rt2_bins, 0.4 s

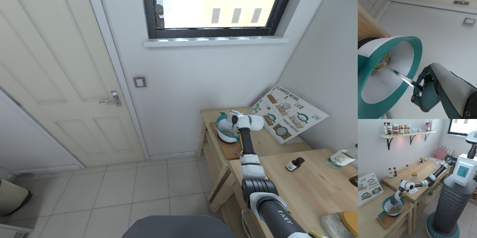R 688 -384 187, 70 -53 -48, 50 84 -20, 4, tips 17 33 107, 18 59 108, 7 44 65, -10 42 57, -22 41 52. Base. Head 0 41. Camera 77 -5 719, 75 0 -66, 0 -100 0

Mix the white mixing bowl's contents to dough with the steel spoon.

0 157 144 128 130 125 128 255 128 128 128 128 128 128 128 128 128 128 128 128 128 128 128 128 128 128 128 128
